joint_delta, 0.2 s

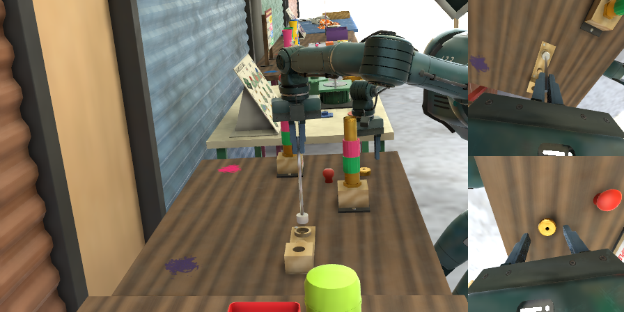R joints 59 74 -75 135 -106 85 -43, 305 -268 779, 0 1 -100, 97 24 0, 66. L joints 116 37 -110 97 -70 85 -27, 473 168 946, 1 0 -100, -99 -14 -1, 7. Torso joints 290. Base. Camera 362 1486 1339, 19 -94 -29, -98 -17 -10

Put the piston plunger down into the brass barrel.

R500500500500501500500500 L549472528502551541553494 B500500500
